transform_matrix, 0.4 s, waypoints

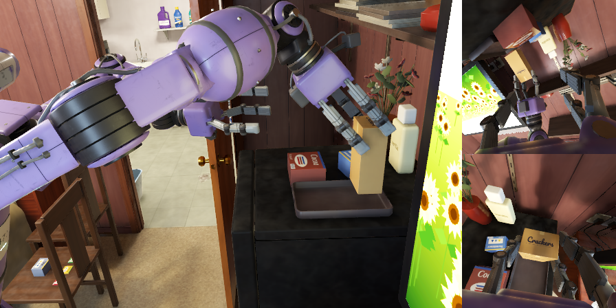R 831 -3 1313, 63 -7 -77, -11 -99 0, 68. L 644 143 1310, 93 -36 1, 34 90 28, 94. Camera 576 -626 1565, 0 91 -41, 100 -4 -9
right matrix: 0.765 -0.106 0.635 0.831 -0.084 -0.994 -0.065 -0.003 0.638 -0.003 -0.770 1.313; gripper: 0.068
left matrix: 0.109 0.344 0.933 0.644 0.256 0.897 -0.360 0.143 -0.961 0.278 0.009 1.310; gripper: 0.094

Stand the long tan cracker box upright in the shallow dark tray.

right matrix: 0.761 -0.108 0.639 0.837 -0.087 -0.994 -0.064 -0.003 0.642 -0.006 -0.766 1.310; gripper: 0.065
left matrix: 0.111 0.343 0.933 0.644 0.255 0.897 -0.360 0.143 -0.961 0.278 0.013 1.310
